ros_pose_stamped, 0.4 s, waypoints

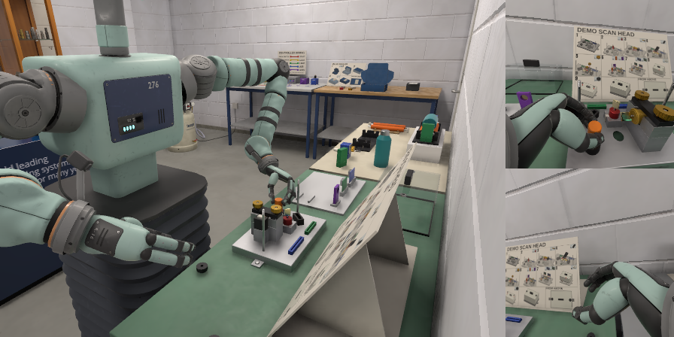R 389 -234 212, 14 81 -57, 98 -17 0, 35, tips 13 15 104, 20 63 105, 6 63 105. L 326 221 66, 20 -72 -66, -97 -25 -2, 16, tips 13 -24 104, 17 -52 105, 4 -53 105. Base. Camera 682 -500 469, -49 80 -36, 86 52 -2
right_pose: {position: {x: 0.3892, y: -0.2336, z: 0.2115}, orientation: {x: -0.680, y: -0.569, z: -0.353, w: 0.298}}
right_gripper: {position: 0.0354}
right_thumb: {thumb_x: 0.0126, thumb_y: 0.0150, thumb_z: 0.1045}
right_index: {index_x: 0.0197, index_y: 0.0630, index_z: 0.1052}
right_middle: {middle_x: 0.0055, middle_y: 0.0631, middle_z: 0.1051}
left_pose: {position: {x: 0.3258, y: 0.2206, z: 0.0661}, orientation: {x: 0.718, y: -0.561, z: 0.332, w: 0.243}}
left_gripper: {position: 0.0164}
left_thumb: {thumb_x: 0.0129, thumb_y: -0.0235, thumb_z: 0.1043}
left_index: {index_x: 0.0175, index_y: -0.0521, index_z: 0.1049}
left_middle: {middle_x: 0.0038, middle_y: -0.0529, middle_z: 0.1048}
base: {forward: 0.0000, left: 0.0000, turn_left: 0.000}

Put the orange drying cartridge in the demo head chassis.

right_pose: {position: {x: 0.3892, y: -0.2337, z: 0.2116}, orientation: {x: -0.680, y: -0.569, z: -0.353, w: 0.298}}
right_gripper: {position: 0.0356}
right_thumb: {thumb_x: 0.0128, thumb_y: 0.0148, thumb_z: 0.1045}
right_index: {index_x: 0.0197, index_y: 0.0636, index_z: 0.1053}
right_middle: {middle_x: 0.0055, middle_y: 0.0630, middle_z: 0.1051}
left_pose: {position: {x: 0.3255, y: 0.2214, z: 0.0640}, orientation: {x: 0.718, y: -0.561, z: 0.332, w: 0.243}}
left_gripper: {position: 0.0013}
left_thumb: {thumb_x: 0.0137, thumb_y: -0.0336, thumb_z: 0.1015}
left_index: {index_x: 0.0173, index_y: -0.0463, index_z: 0.1033}
left_middle: {middle_x: 0.0033, middle_y: -0.0481, middle_z: 0.1034}
